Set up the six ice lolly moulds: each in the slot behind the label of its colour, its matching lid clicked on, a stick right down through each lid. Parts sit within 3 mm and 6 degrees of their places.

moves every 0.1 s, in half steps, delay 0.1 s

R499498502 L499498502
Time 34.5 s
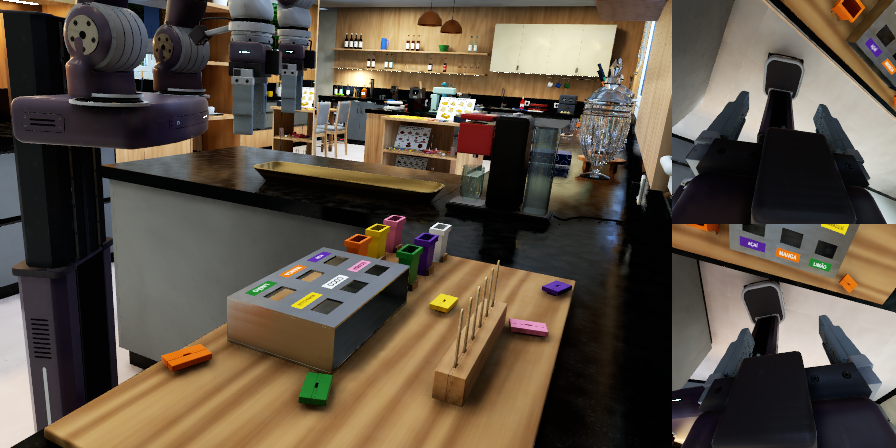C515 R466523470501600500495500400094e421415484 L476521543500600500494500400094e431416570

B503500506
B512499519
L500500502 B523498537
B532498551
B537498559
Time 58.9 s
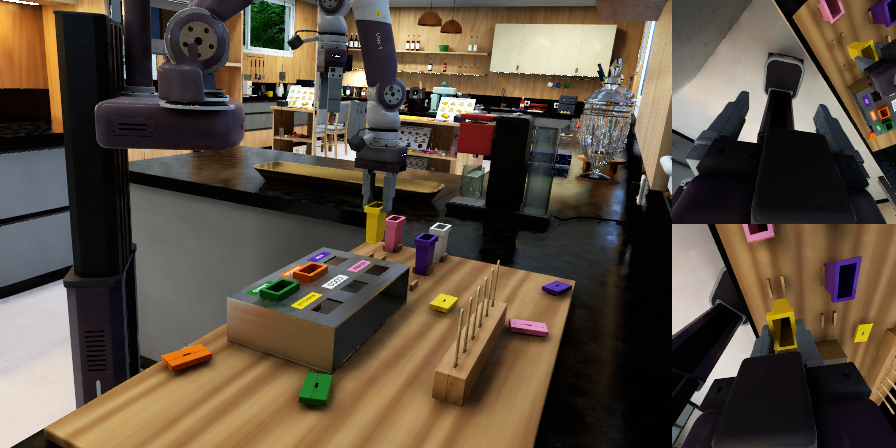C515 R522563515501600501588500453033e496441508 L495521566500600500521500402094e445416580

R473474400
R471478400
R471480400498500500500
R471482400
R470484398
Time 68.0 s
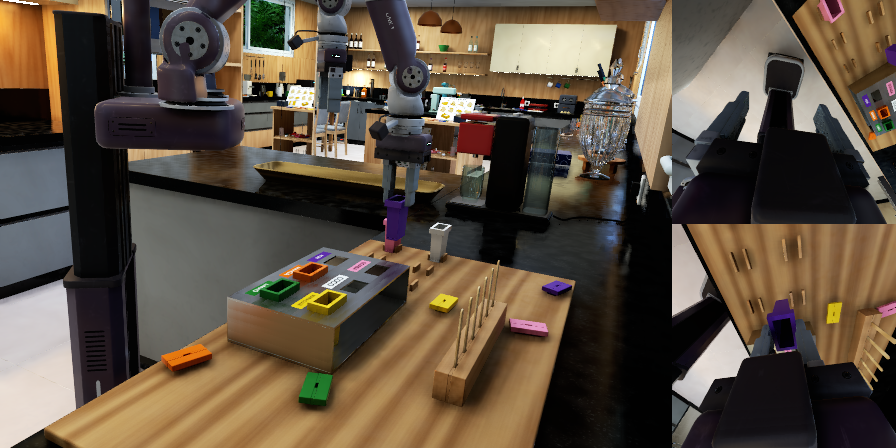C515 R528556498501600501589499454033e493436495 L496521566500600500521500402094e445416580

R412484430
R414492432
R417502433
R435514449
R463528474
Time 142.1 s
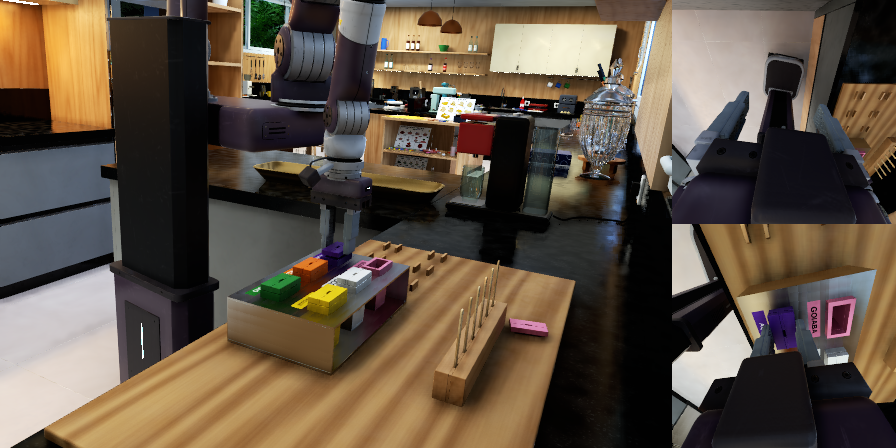C515 R504576477500600500588500453033e506449472 L481520621500600500579500439094e433419599

R499518504
R499520504
R499522504
R499520504
R499512504
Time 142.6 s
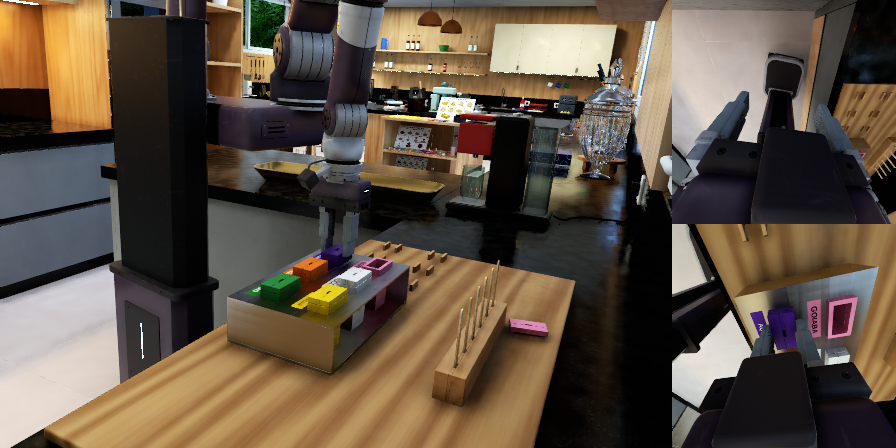C515 R504576477501600499588499453033e506450472 L481521621500600500579500439094e433419599

R499502506
R499494506
R499488504
hold
hold
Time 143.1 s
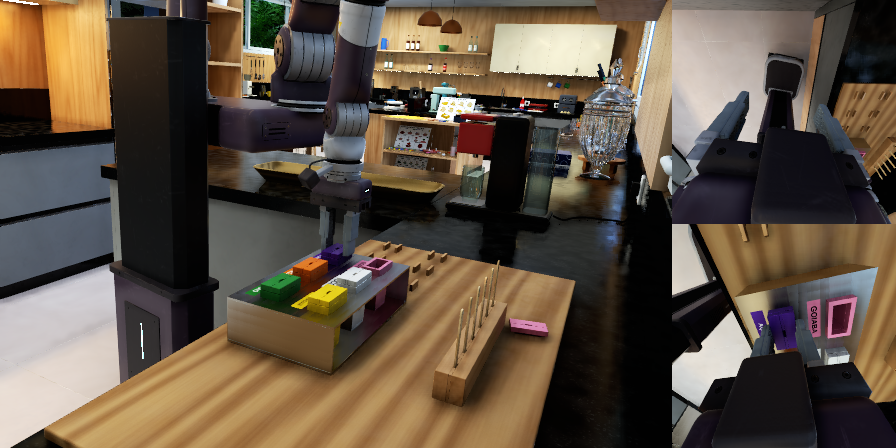C515 R504575477500600500588500453033e506448473 L481520621500600500579501439094e432419599

hold
R499498504
hold
R499504504
R499510504
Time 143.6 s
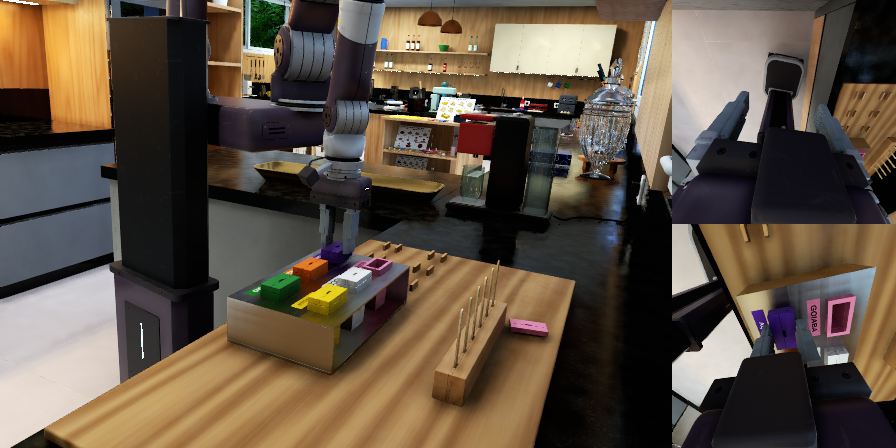C515 R504575477500600500588500453033e506448472 L481520621500600500579501439094e433419599

R499508504
hold
hold
R499500504502500500523
hold
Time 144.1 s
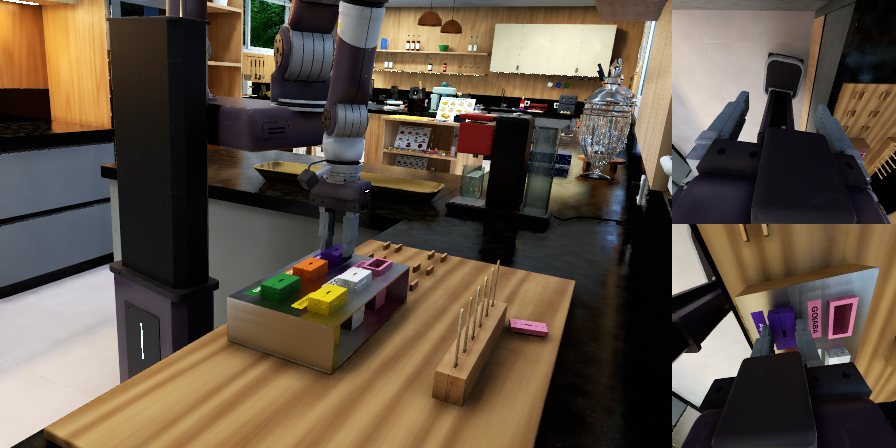C515 R504576477500600500588500453038e506449472 L481520621500600500579500439094e433419599

hold
hold
R502490501500502500500
R508472498500506500500
R527458492498514500500
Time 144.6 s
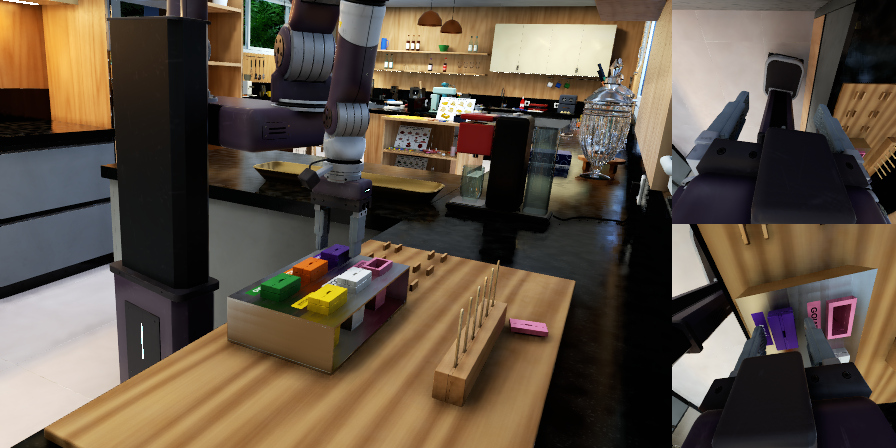C515 R505574477500600500587500451056e506447474 L481520621500600500579501439094e433419599

R558452483500526500500
R582456473500536500500
R595466466500540500500
R599478465500544500500
R603484466500546500500
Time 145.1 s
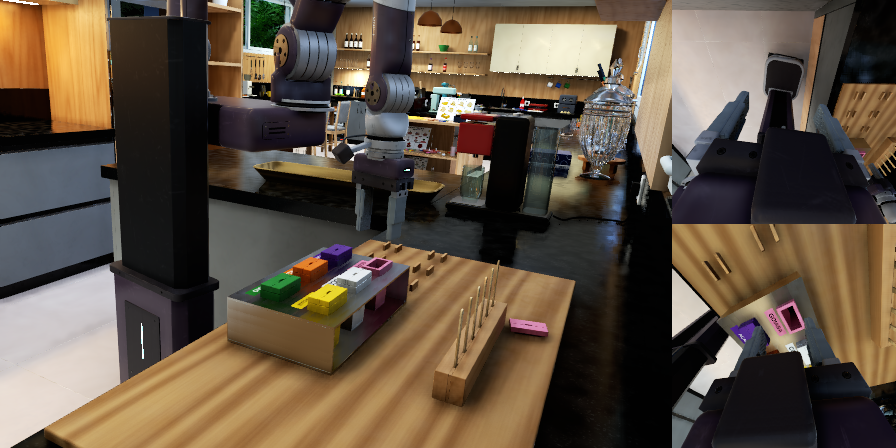C515 R527564470500600500567500426056e516439483 L481521621500600500579500439094e433419599

R604488463500548500500
R604494463500550498500
R605500465500550498500
R605506465500550498500
R604514463500550498500
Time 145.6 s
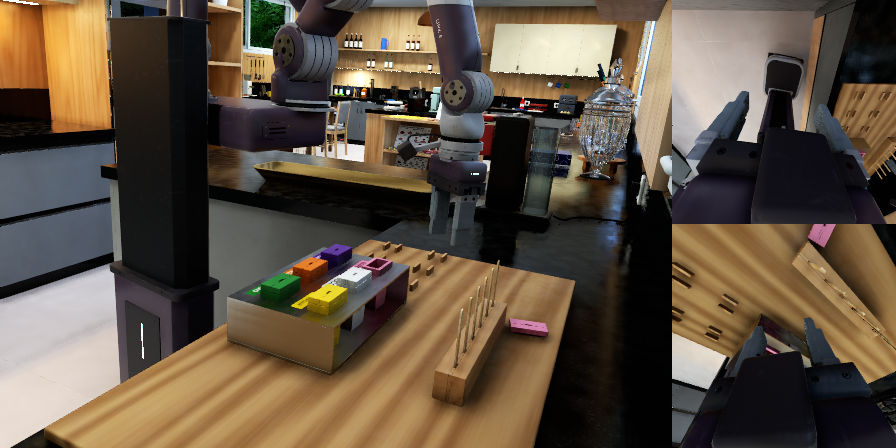C515 R555562461499600500527500404056e529446485 L481521621500600500579500439094e432419599

R602522464500548498500
R599534467500546498500
R591548469500542498500
R574566475498538499500
R547584483497532497500
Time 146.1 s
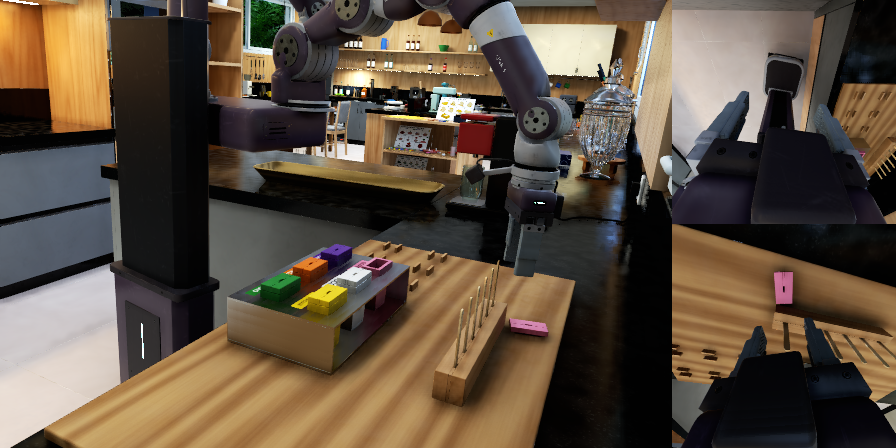C515 R581573452499600501487501401056e542467482 L482521621500600500579500439094e432418599

R522580491499522496500
R508562498
R500538500
R496516501498500499500
R496504501
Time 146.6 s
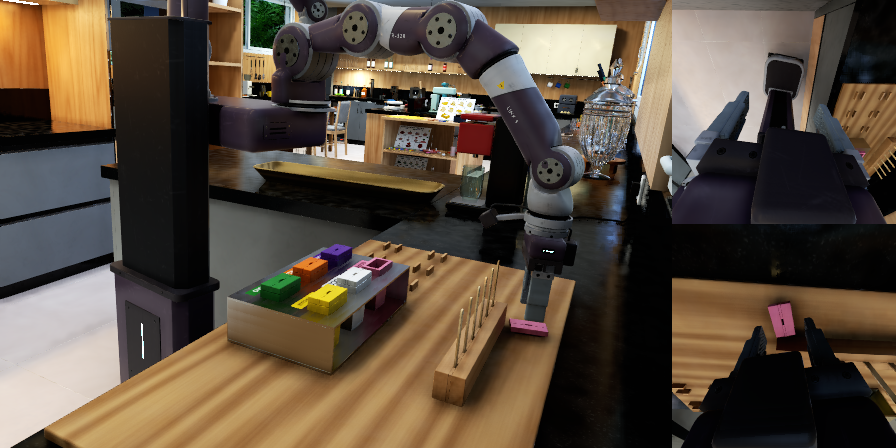C515 R584588451500600501477500403056e545481481 L481521621500600500579500439094e432418599

hold
hold
hold
R499512504
R499526506
R501530504
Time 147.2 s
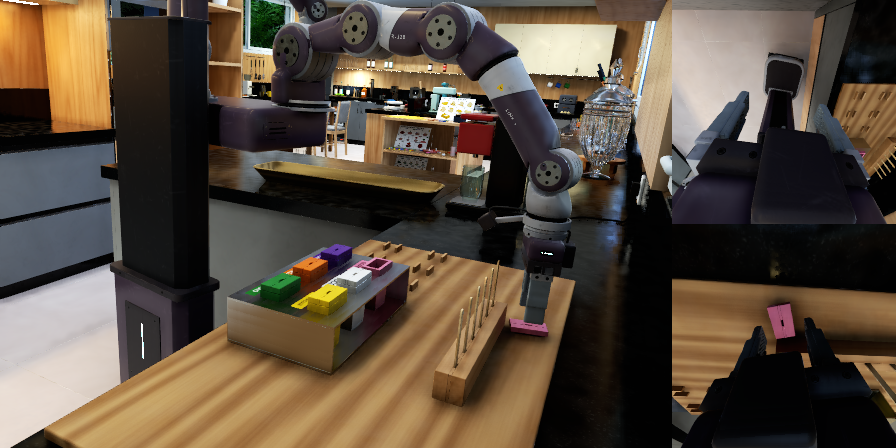C515 R584590452500600500477500403056e545484481 L481521621500600500579500439094e432419599

R499528502
R498516500
hold
hold
hold
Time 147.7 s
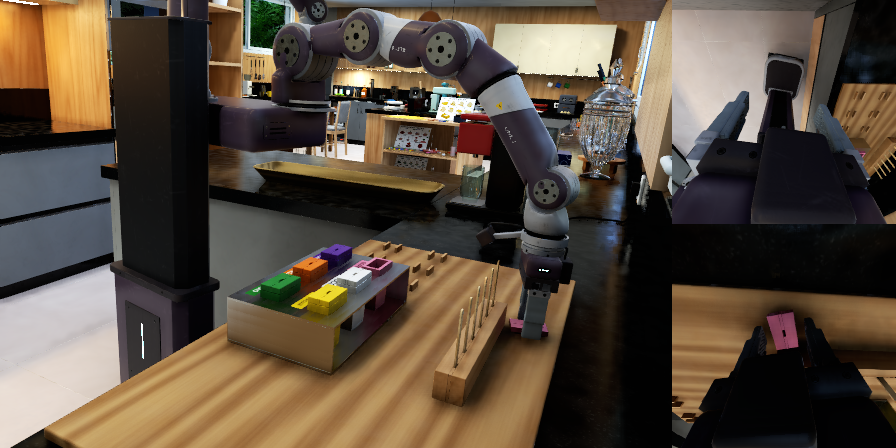C515 R584595452500600500477500403056e545488481 L481521621500600500579500439094e432419599

hold
R499498502500500500466
hold
hold
hold
R498494500
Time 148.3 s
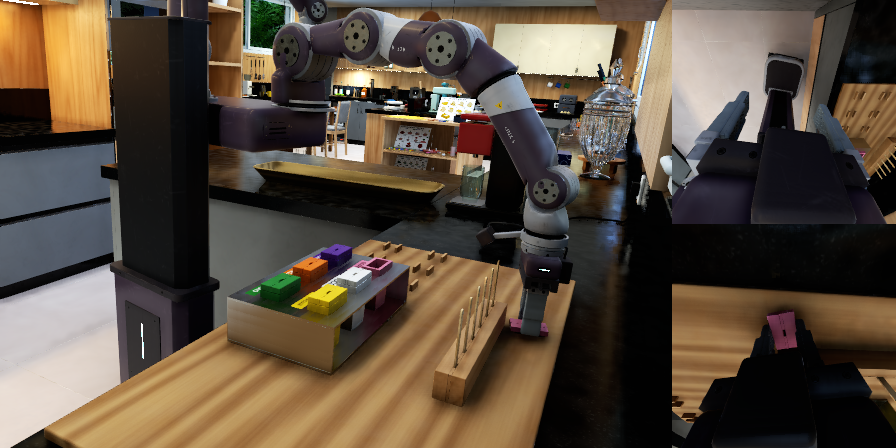C515 R584595452500600500477500403033e545488481 L481521621500600500579500439094e432419599

R498478500
R498458500
R498430500
R496408501500498500500
R490398502500488500500
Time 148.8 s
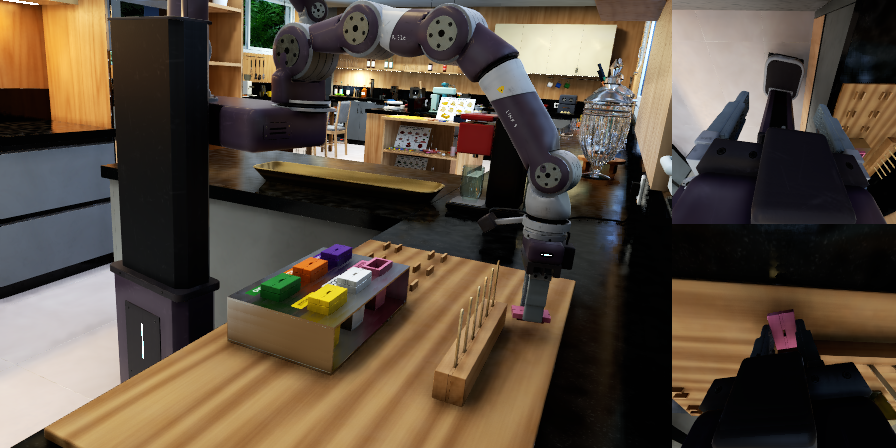C515 R584581452501600499478500403033e544475482 L482521621499600500579501439094e432419599

R481398505502476501500
R456410512502462501500
R429426521500452502500
R411448523500446502500
R402468527502444501500
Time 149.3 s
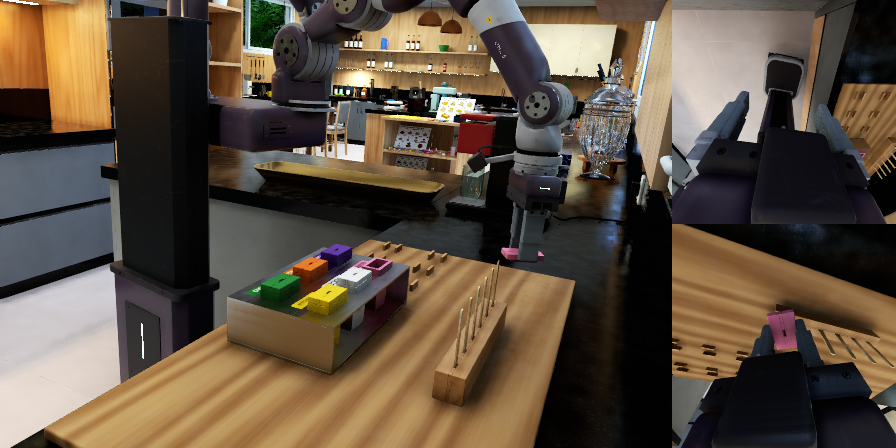C515 R573561455501600499509499400033e534451485 L482521621499600500579501439094e433419599

R400484527502444501500
R402494527500444502500
R402502527500442502500
R400508527500442502500
R398516528500444502500
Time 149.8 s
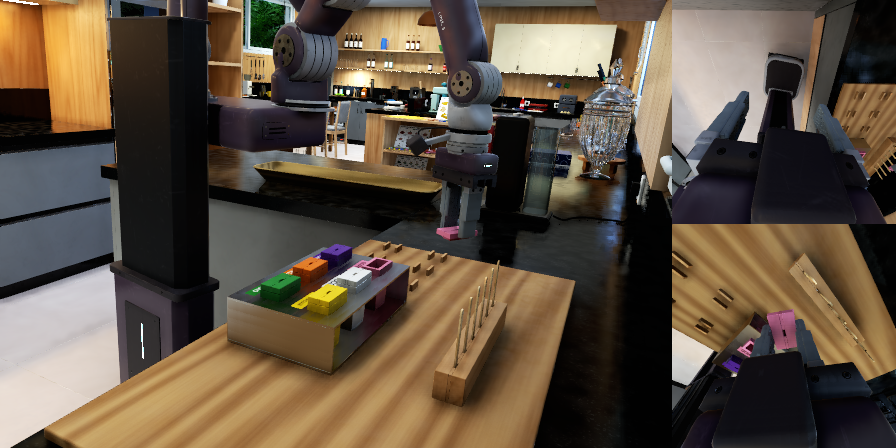C515 R545560462501600500562500422033e522440485 L481521621499600500579501439094e433419599

R398522528500446502500
R403530526500450500500
R417538523500458500500
R448540514500472502500
R479536507
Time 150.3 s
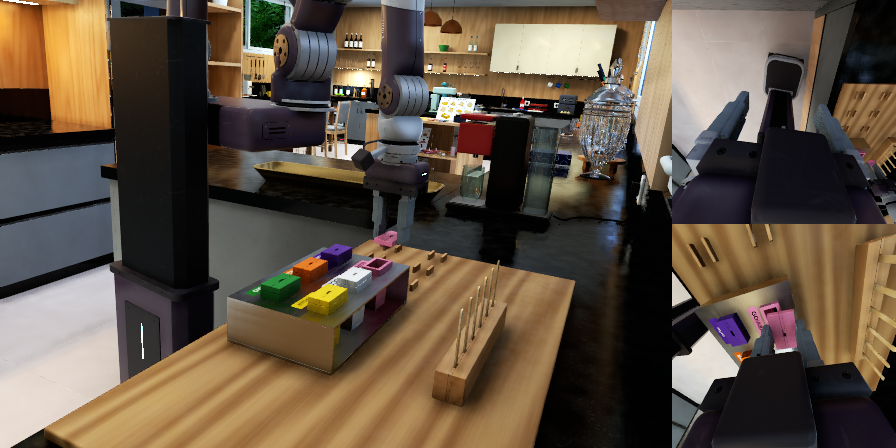C515 R523567467500600501587500451033e514443479 L481521621500600500579500439094e433419599

R495522503498496500500
hold
hold
hold
hold
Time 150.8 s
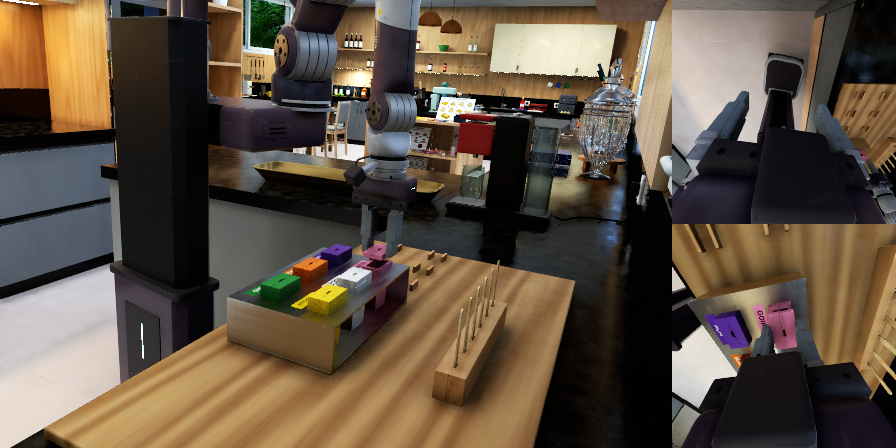C515 R522571467500600500589500454033e515446478 L481521621500600500579500439094e433419599

hold
hold
hold
R499506502500498500500
R497514503
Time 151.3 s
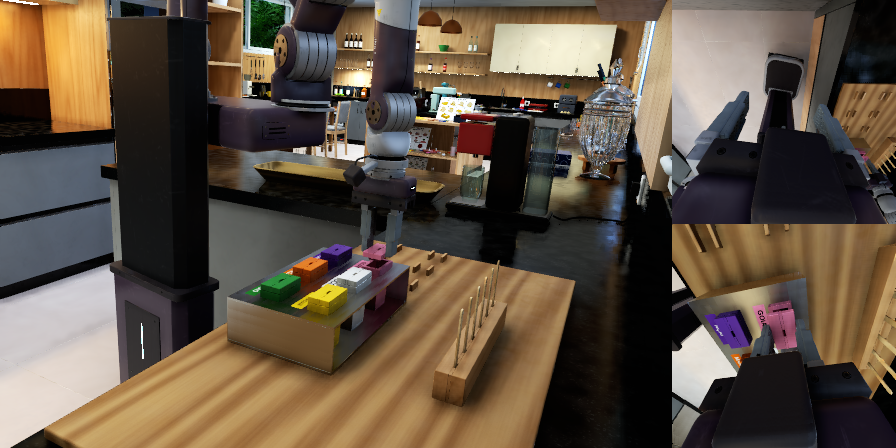C515 R522572467500600500589500454033e515446478 L481521621500600500579501439094e433419599

R497518503
R499516502
R498514500
R498514500
R499516502
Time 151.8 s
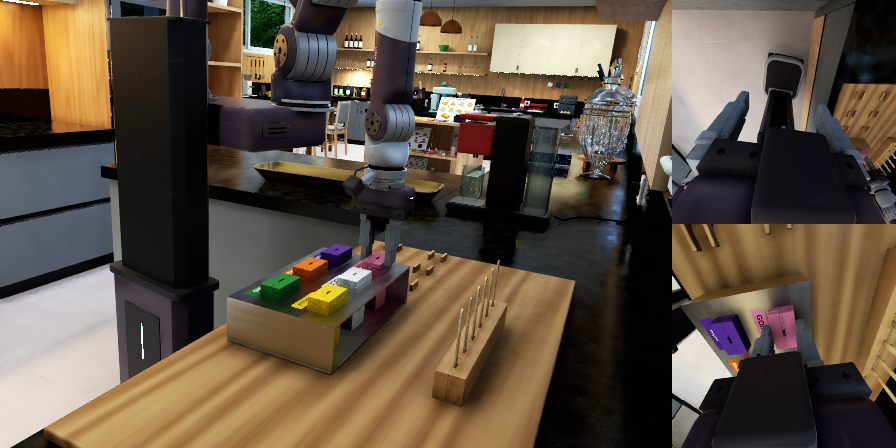C515 R522576468500600500589500455033e516450476 L481521621500600500579500439094e433418599

R499520502
R498520500
R498518500
R498510500
R498502500
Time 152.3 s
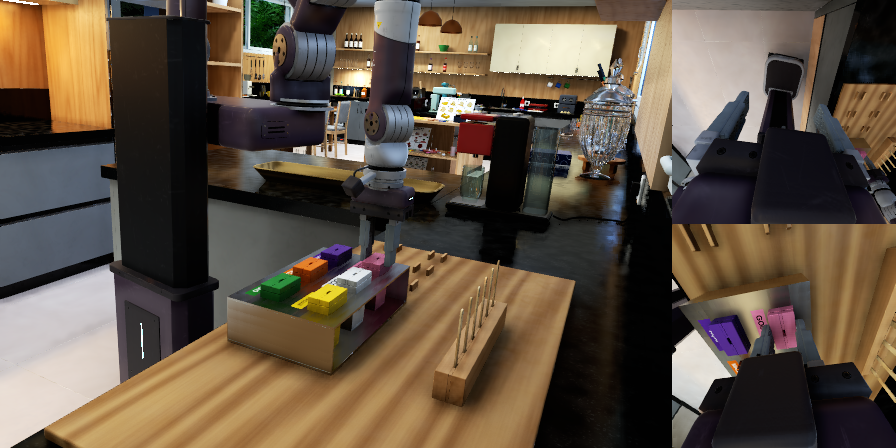C515 R522576468500600499589499455033e516450476 L481521622500600500579500439094e433419599

R498494500
R498488500
R499488502
hold
hold
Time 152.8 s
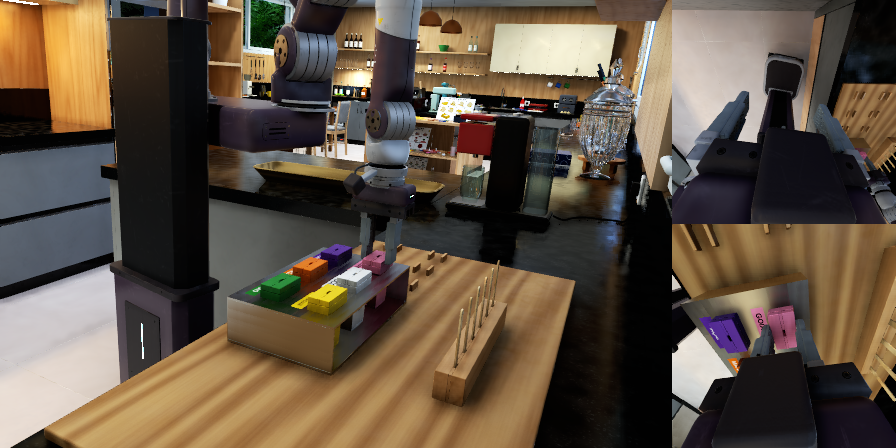C515 R522574467500600500589500454033e515448477 L481520621500600500579501439094e432419599

hold
R498504500
R498510500
R499508502
hold
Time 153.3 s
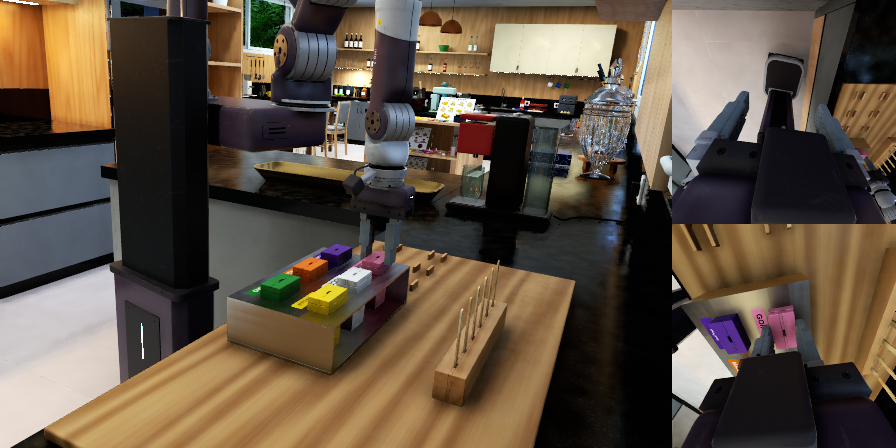C515 R522576467500600500589500454033e516450476 L481520621500600500579501439094e433419599

hold
hold
R499500502500500500523
hold
hold
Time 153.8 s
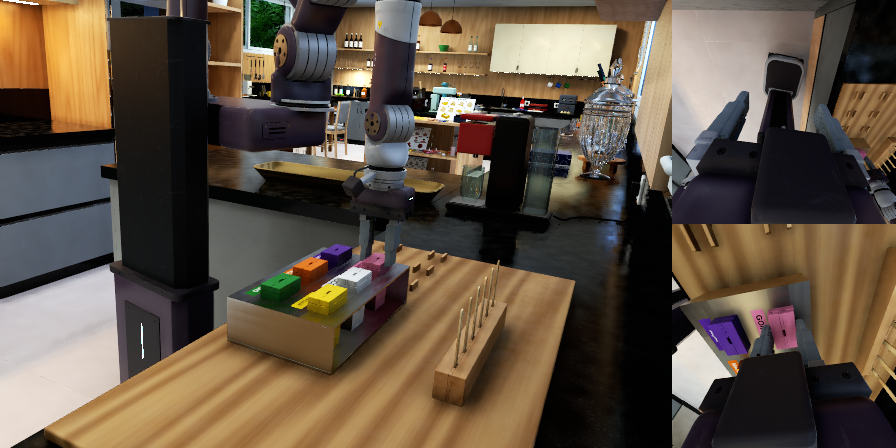C515 R522576468500600500589500454056e516450476 L481521621500600500579500439094e433419599

hold
R498496500
R498482500
R498470500
R499466502e488472519
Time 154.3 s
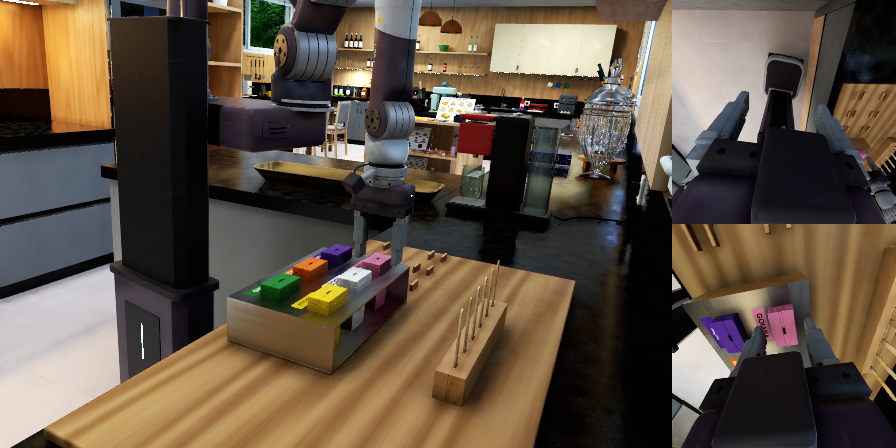C515 R522573467500600500589500454056e515447478 L481520621500600500579501439094e433419599

R499468502e488476519
R499478502e494484510
Re500496500
hold
hold
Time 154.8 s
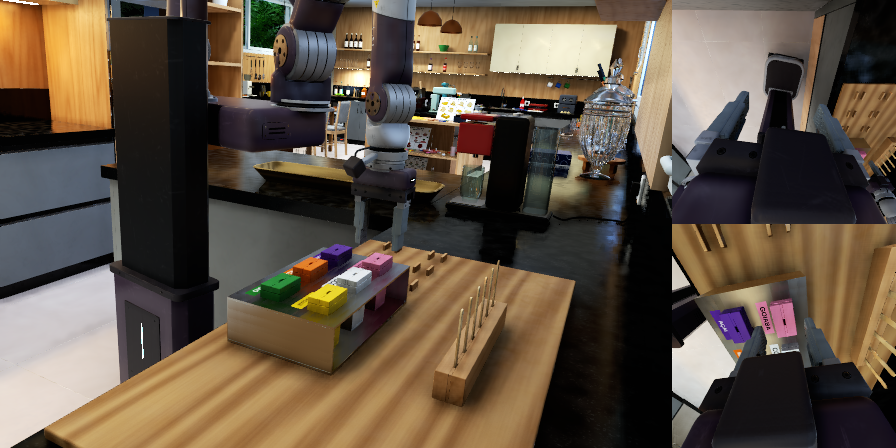C515 R522569468500600500589500454056e513443480 L481521621499600500579501439094e433419599

B499500499
B494500491
B485500476
B474501459
B466502445
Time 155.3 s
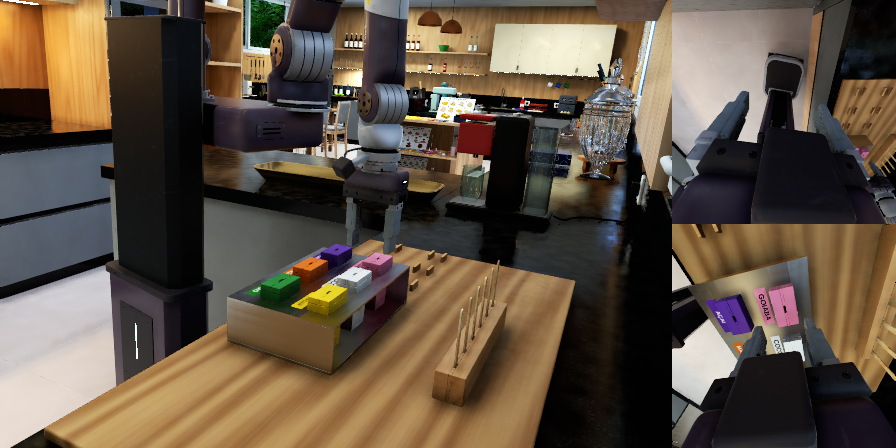C515 R510568455499600499585500447056e505443470 L484521612499600500573500432094e432419594

B460503437
B458503435
B460502437
B466502445
B473501456
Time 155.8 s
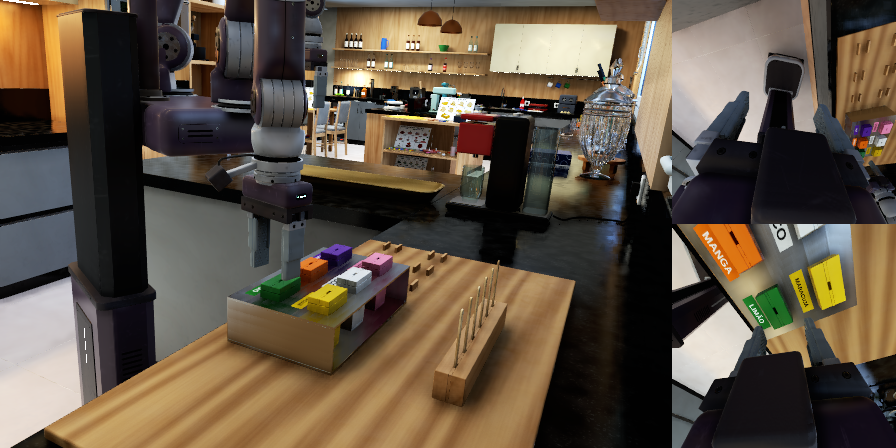C515 R474569427500600500572500430056e471443442 L481520585500600501558501418094e428419579

B483501473
B494500490
hold
hold
hold
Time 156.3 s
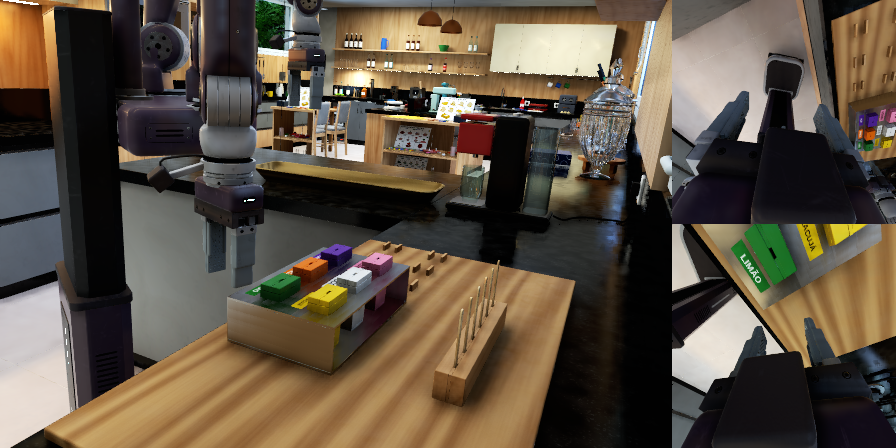C515 R467569422500600500568500427056e463443437 L482521580499600500554501416094e428419576

hold
hold
hold
hold
hold
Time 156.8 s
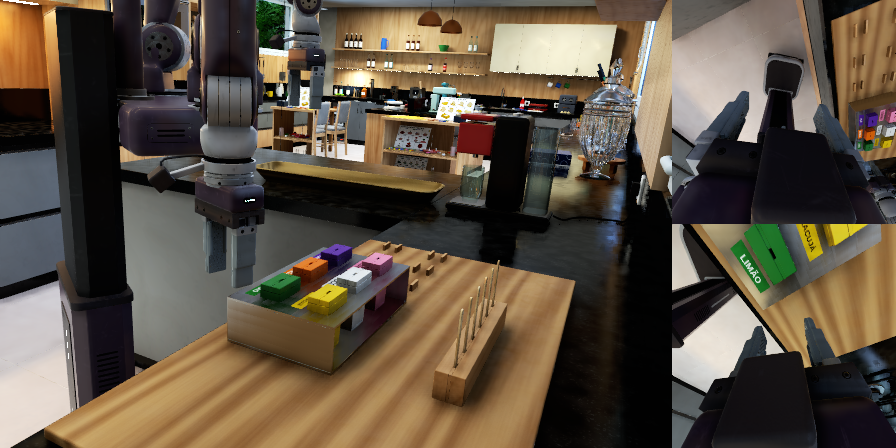C515 R467569422500600500568500427056e463443437 L481520580500600500554500416094e427419576

R510482506500500500470
R523468509500498500500
R549464517500494500500
R576468526500492500500
R595474529500492500500
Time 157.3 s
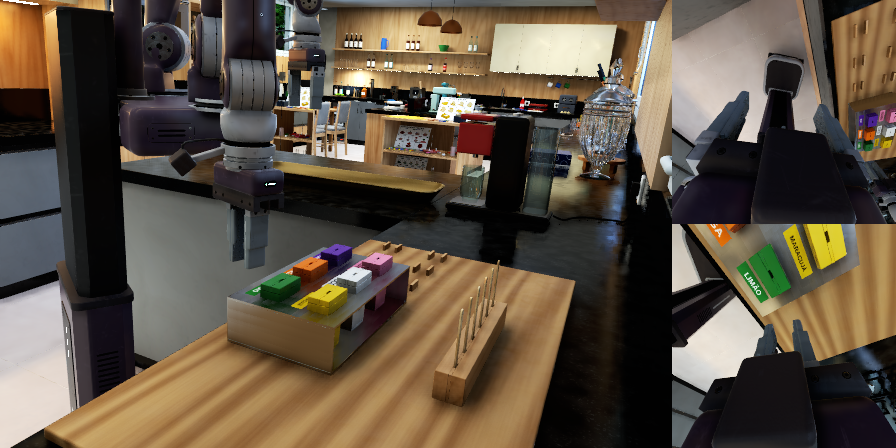C515 R477562425500600500571500429026e470437443 L481520580500600500554501416094e427419576

R602480532500492500500
R604484533502490500500
R604486533501490498500
R602488534501490498500
R602490534501488498500
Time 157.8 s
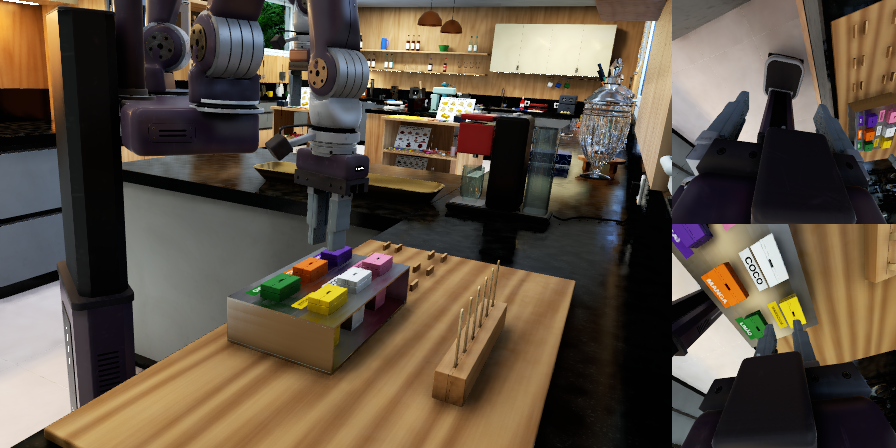C515 R508557435499600499577501437026e487436454 L481521580500600500554501416094e427419576

R604492533501488498500
R606494531501490498500
R604496531501490498500
R604498533500488498500
R604498533500488498500
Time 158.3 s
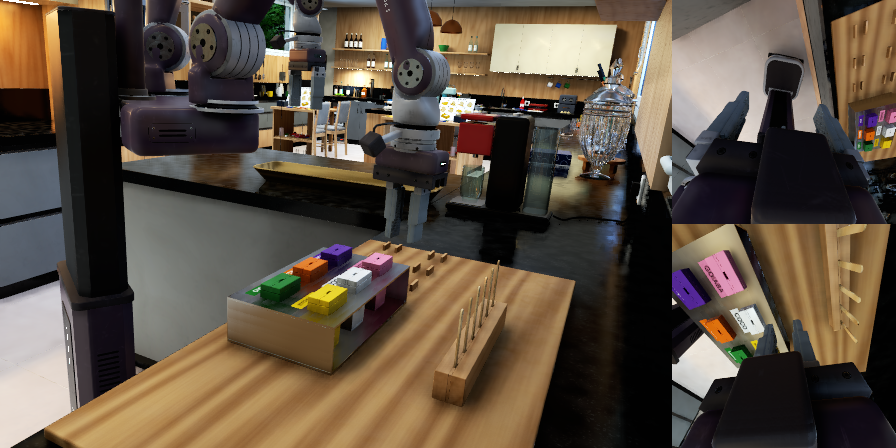C515 R533556443499600499583501444026e501441463 L481521580500600500554501416094e427419576

R606500533501490498500
R604502531501490498500
R604504531501490498500
R599510530501492498500
R591518528499494496500
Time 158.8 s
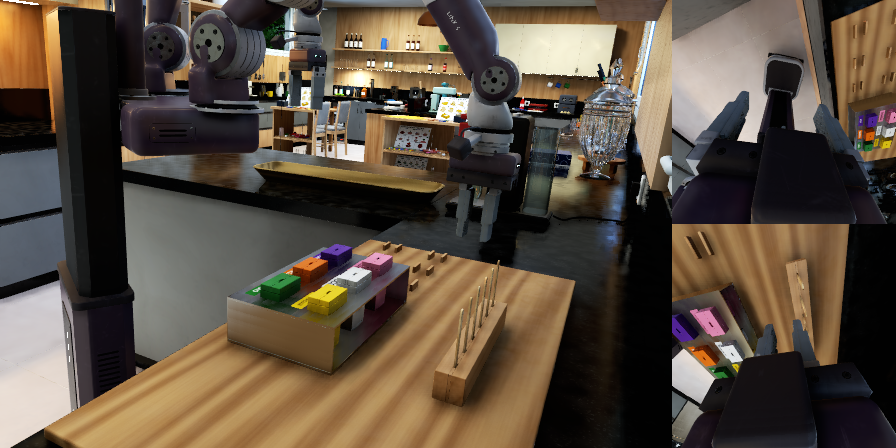C515 R562557452499600500588501452026e515452469 L481521580500600500554500416094e427419576

R558528519499496496500
R523530509
R502520501
hold
hold
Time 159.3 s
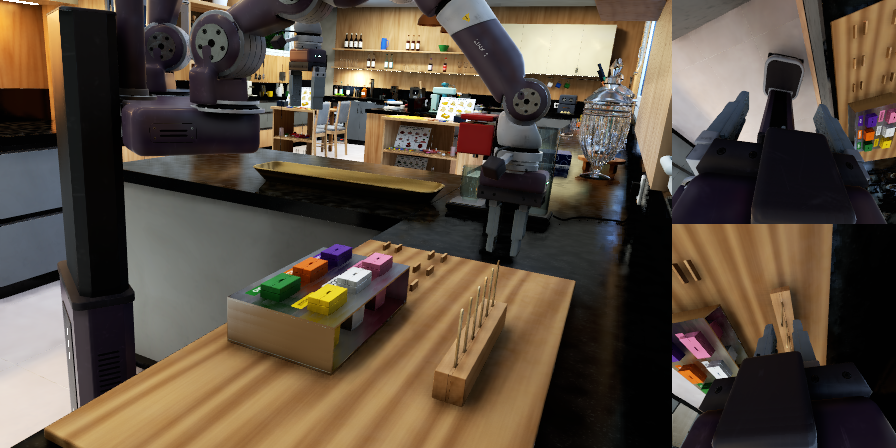C515 R570563454500600500588500453026e520460471 L481521580500600500554500416094e427419576

hold
hold
hold
hold
R496496499
hold
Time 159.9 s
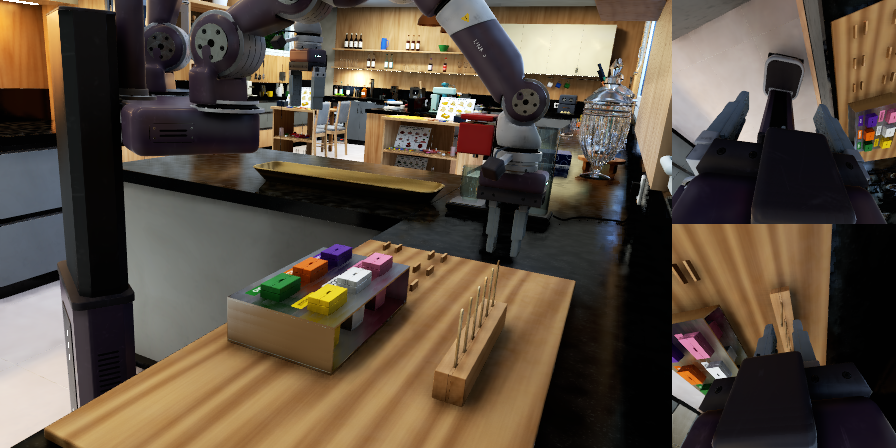C515 R570563454500600500588500453026e520460471 L481521580500600500554500416094e427419576

R496496499
hold
hold
R495506505500498500500
R494518508
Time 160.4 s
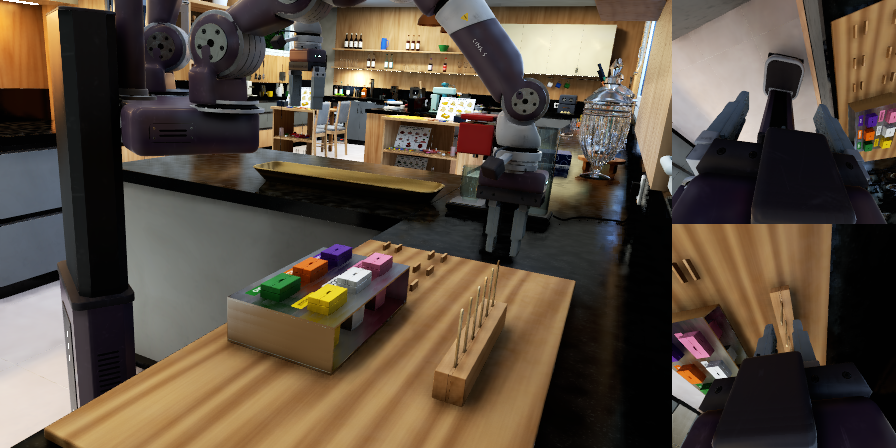C515 R569564454500600500589500454026e520460471 L481521580500600500554500416094e427419576

R493530506
R496536501
R496532501
R496520501
R496508501
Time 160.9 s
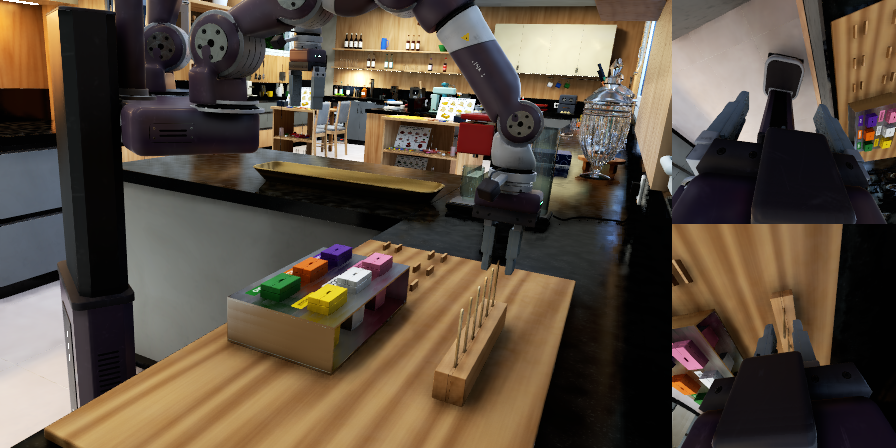C515 R569572455500600500589500454026e522466470 L481521580500600500554501416094e427419576

hold
R496498501
hold
R498498500500500500474
hold
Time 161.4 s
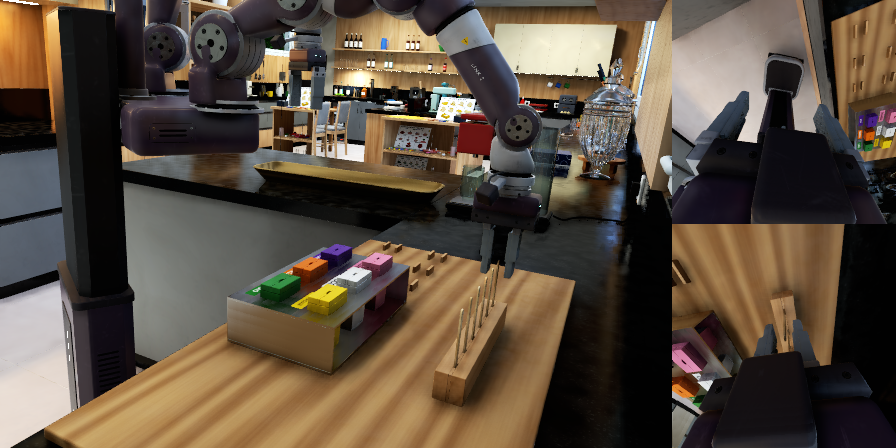C515 R569573455500600500589500454021e522466470 L481521580500600500554500416094e427419576

hold
hold
R496494501
R496476501
R496454501
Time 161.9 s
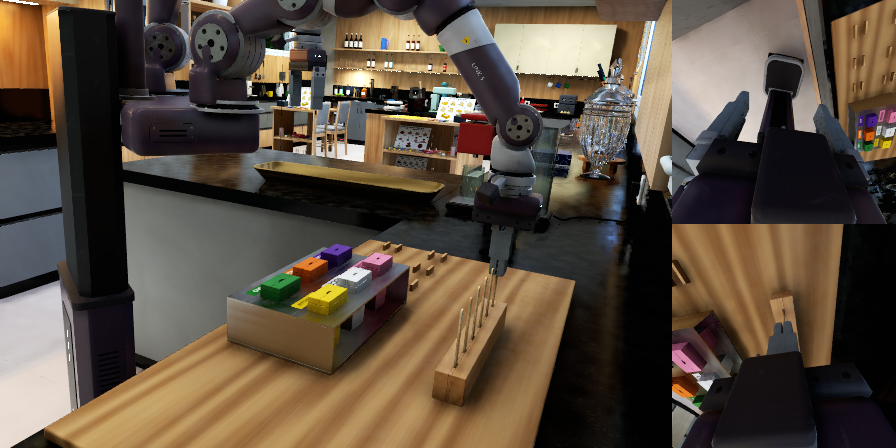C515 R569570455500600500589500454001e521465470 L481521580499600500554501416094e427419576

R496426501
R493404504
R472400511
R447408518
R420430527
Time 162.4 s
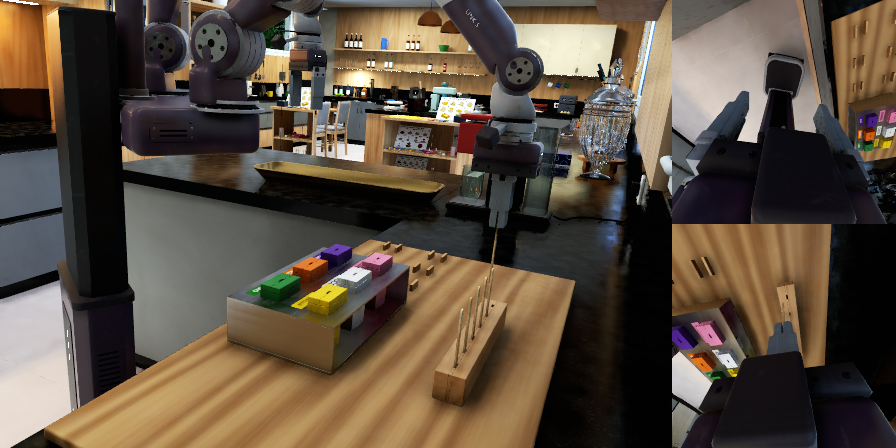C515 R564548457501600499589499454001e513446473 L481521580499600500554501416094e427419576

R402450531
R393466535
R391474536
R391482536
R389490536
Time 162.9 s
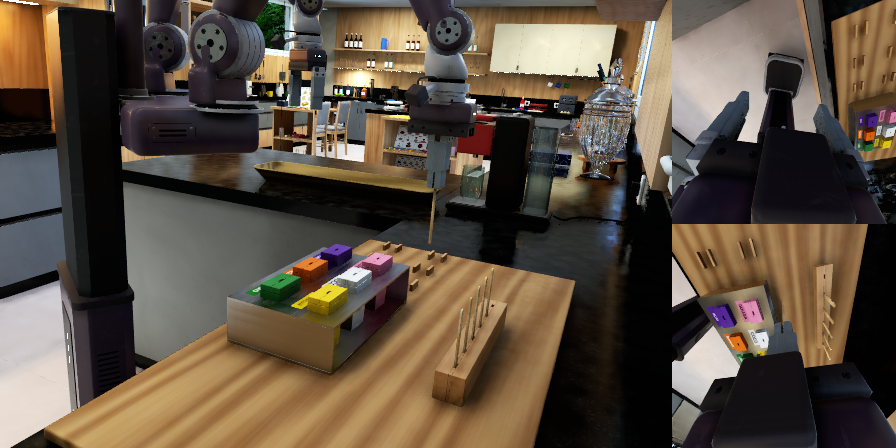C515 R537540465501600499589499454001e495428479 L481521580499600500554501416094e428419576

R390496538
R390502538
R391510536
R401518533e469488509
R431524522e494500501
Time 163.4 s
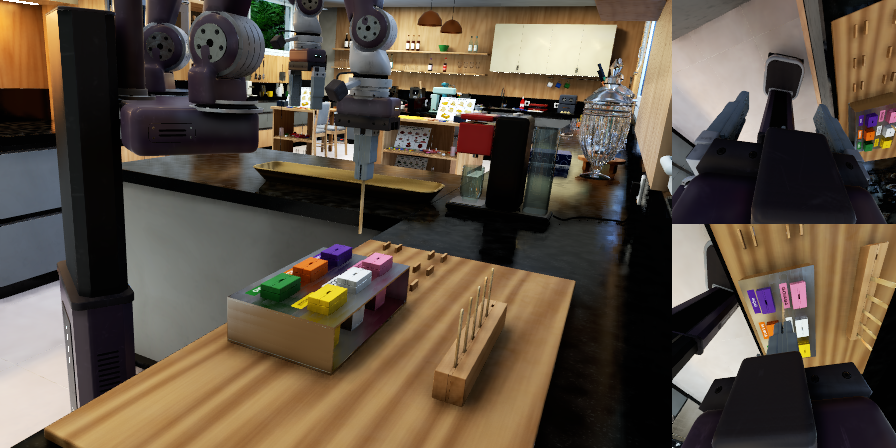C515 R507543475501600499589499454001e481421484 L481520580500600500554501416094e428419576

R464528512e515510494
R485522506e517514494
R494512501e511510495
R498506500e507506496
R496504501e507506496
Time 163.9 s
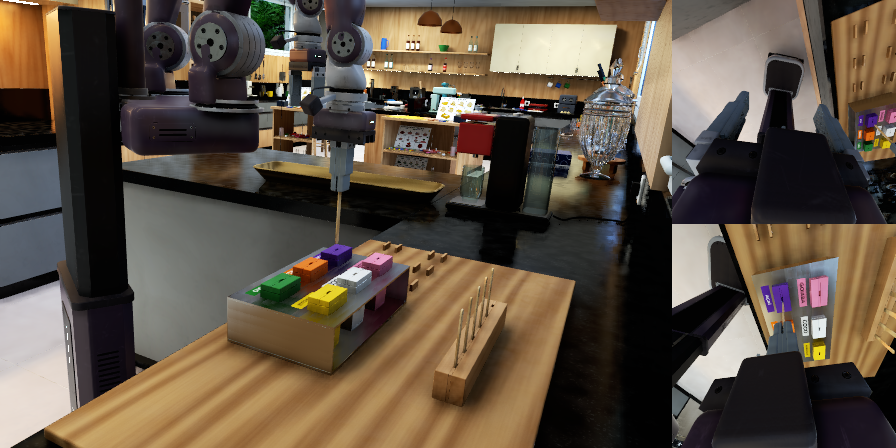C515 R504547476500600500589500454001e484424483 L481521580500600500554501416094e428419576

R496502501e505504497
Re502502500
hold
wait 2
R499502506500502500500
R500504510500504500500
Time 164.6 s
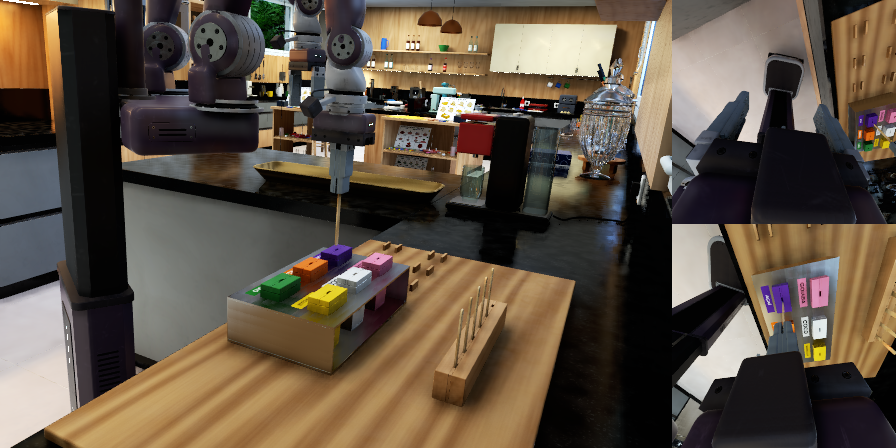C515 R504548476500600500589500454001e485424483 L481521580500600500554500416094e428419576

R502506508
R499506502
R498510500
R496514501
R496510501
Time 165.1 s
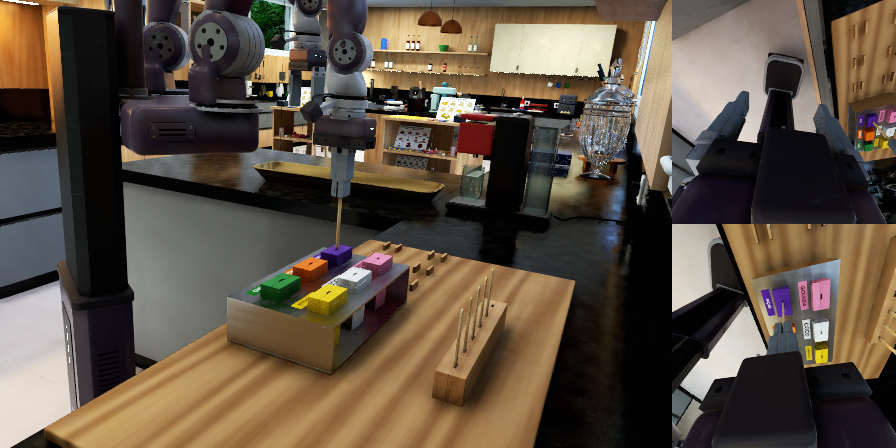C515 R505551477500600500588500453001e488426482 L481521580500600500554500416094e428419576

R498502500
hold
hold
R499512502
R499528502
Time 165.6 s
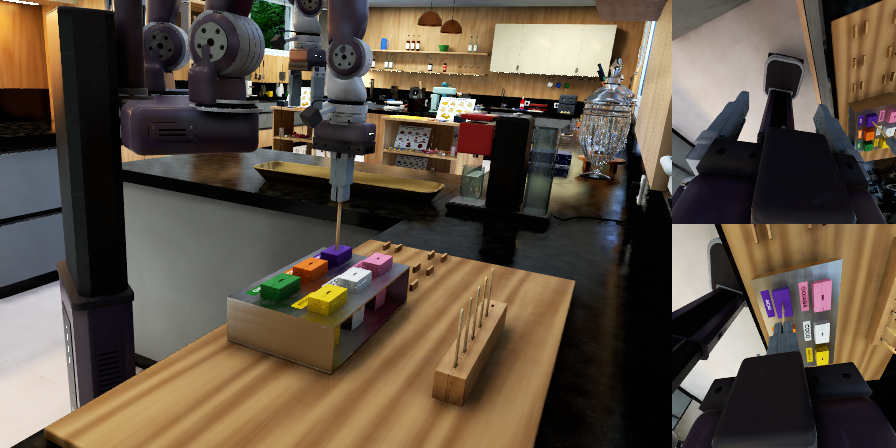C515 R504553477500600500588500453001e489428482 L481521580500600500554500416094e428418576

R498542500
R496552501e529548491 Le500498500
R497558503e516556496 Le500496500
R497556505e502556501 Le502496500
R497542503500500498500e499544502 Le502496500
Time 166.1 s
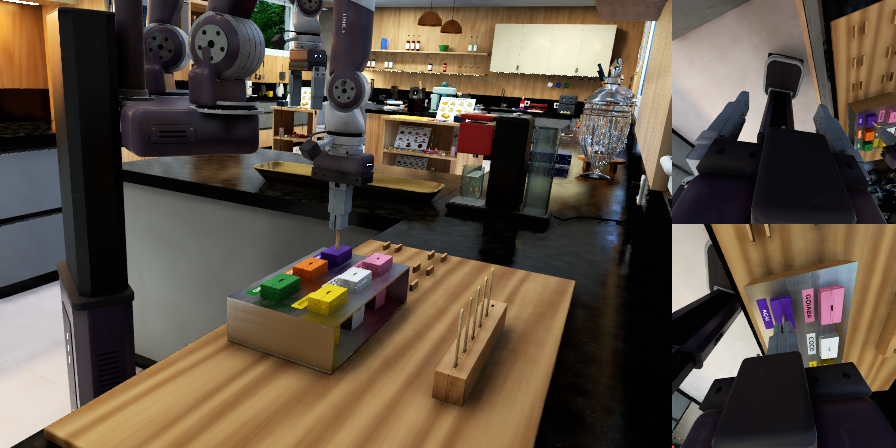C515 R505568477499600500588501453001e496441480 L481521580500600500554500416094e428418576

R497526503
R496512501
hold
hold
hold
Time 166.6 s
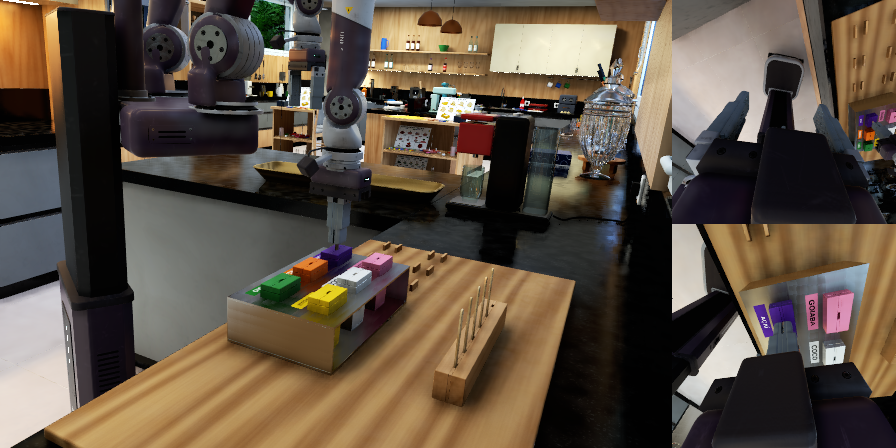C515 R504571478500600500588500453001e496444480 L481521580500600500554500416094e428418576

R498504500500500500525
hold
hold
hold
R499486502
